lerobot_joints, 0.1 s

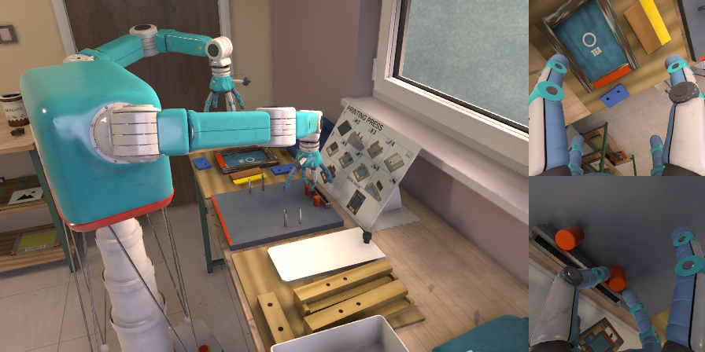R joints 80 21 -88 46 94 -74 -34, 576 -136 56, -2 -3 -100, 27 96 -3, 25, tips 0 -20 123, 78 0 120, 0 18 123, -78 0 120. L joints 88 57 -77 100 -82 86 -29, 471 211 235, 0 0 -100, 0 -100 0, 126, tips 0 73 123, 73 0 123, 0 -73 123, -73 0 123. Torso joints 464. Base. Camera -134 -1009 703, 46 75 -48, 84 -54 -3
{"right_j1.pos": 80.2, "right_j2.pos": 21.1, "right_j3.pos": -88.5, "right_j4.pos": 46.4, "right_j5.pos": 94.4, "right_j6.pos": -73.6, "right_j7.pos": -34.0, "right_grip.pos": 20, "right_thumb_x.pos": 0.0, "right_thumb_y.pos": -20.0, "right_thumb_z.pos": 122.7, "right_index_x.pos": 78.2, "right_index_y.pos": 0.0, "right_index_z.pos": 120.2, "right_middle_x.pos": 0.0, "right_middle_y.pos": 18.4, "right_middle_z.pos": 122.8, "right_ring_x.pos": -78.3, "right_ring_y.pos": 0.0, "right_ring_z.pos": 120.1, "left_j1.pos": 88.0, "left_j2.pos": 56.9, "left_j3.pos": -77.2, "left_j4.pos": 99.8, "left_j5.pos": -81.9, "left_j6.pos": 86.2, "left_j7.pos": -29.3, "left_grip.pos": 100, "left_thumb_x.pos": 0.0, "left_thumb_y.pos": 72.7, "left_thumb_z.pos": 123.1, "left_index_x.pos": 72.8, "left_index_y.pos": 0.0, "left_index_z.pos": 123.1, "left_middle_x.pos": 0.0, "left_middle_y.pos": -72.8, "left_middle_z.pos": 123.1, "left_ring_x.pos": -72.8, "left_ring_y.pos": 0.0, "left_ring_z.pos": 123.1, "t1.pos": 463.8, "forward.pos": 0.0, "left.pos": 0.0, "turn_left.pos": 0.0}

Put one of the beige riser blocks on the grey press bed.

{"right_j1.pos": 82.9, "right_j2.pos": 23.1, "right_j3.pos": -89.6, "right_j4.pos": 49.4, "right_j5.pos": 96.6, "right_j6.pos": -74.6, "right_j7.pos": -32.8, "right_grip.pos": 23, "right_thumb_x.pos": 0.0, "right_thumb_y.pos": -21.4, "right_thumb_z.pos": 122.9, "right_index_x.pos": 91.5, "right_index_y.pos": 0.0, "right_index_z.pos": 112.0, "right_middle_x.pos": 0.0, "right_middle_y.pos": 21.1, "right_middle_z.pos": 123.2, "right_ring_x.pos": -91.7, "right_ring_y.pos": 0.0, "right_ring_z.pos": 112.4, "left_j1.pos": 88.0, "left_j2.pos": 56.9, "left_j3.pos": -77.2, "left_j4.pos": 99.8, "left_j5.pos": -81.9, "left_j6.pos": 86.2, "left_j7.pos": -29.3, "left_grip.pos": 100, "left_thumb_x.pos": 0.0, "left_thumb_y.pos": 72.7, "left_thumb_z.pos": 123.1, "left_index_x.pos": 72.8, "left_index_y.pos": 0.0, "left_index_z.pos": 123.1, "left_middle_x.pos": 0.0, "left_middle_y.pos": -72.8, "left_middle_z.pos": 123.1, "left_ring_x.pos": -72.8, "left_ring_y.pos": 0.0, "left_ring_z.pos": 123.1, "t1.pos": 463.8, "forward.pos": 0.1, "left.pos": 0.0, "turn_left.pos": 0.0}
